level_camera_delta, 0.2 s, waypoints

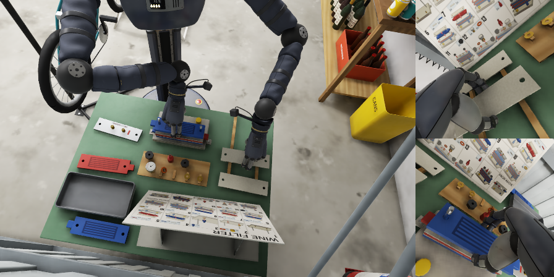R -46 862 464, 0 100 0, -16 0 -99, 50, tips 16 14 124, 24 79 126, 6 79 125, -10 43 56, -22 42 51. L 219 906 363, 0 100 0, 16 0 99, 50, tips 16 -14 124, 23 -79 126, 6 -79 125, -10 -42 56, -22 -41 51. Camera 1751, 7 90 44, 100 -8 0

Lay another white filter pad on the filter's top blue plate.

R500506500500500500485t502532492i499484498m499484496r500500500l500500500 L500500500500500500485t502469493i499516498m500516496r500500500l501501501
